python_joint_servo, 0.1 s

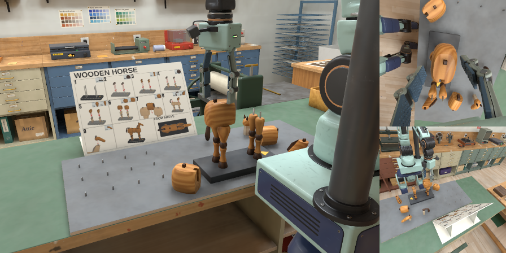R joints -3 4 12 121 -1 55 82, 383 92 251, 0 0 -100, 92 40 1, 73. Torso joints 430. Base. Camera -340 495 479, 85 -37 -37, -41 -91 -2
arm.servo_j([-0.047, 0.064, 0.216, 2.112, -0.016, 0.962, 1.435])
arm.gripper.move(0.073)
torso.move(0.430)
base.move(0.000, 0.000, 0.000)

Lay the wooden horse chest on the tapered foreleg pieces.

arm.servo_j([-0.061, 0.047, 0.237, 2.100, -0.012, 0.991, 1.309])
